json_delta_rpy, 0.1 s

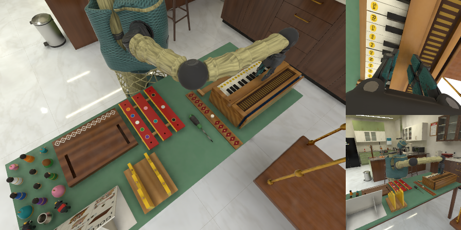R 816 -235 170, 0 1 -100, 74 -68 -1, 34. Base. Camera 481 -998 890, -12 47 -87, 97 23 -1

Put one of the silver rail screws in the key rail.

{"arm": {"position": {"x": -6.5, "y": 21.2, "z": 1.5}, "rotation": {"roll": 0.1, "pitch": -0.1, "yaw": -3.7}, "grip": 0.19}}
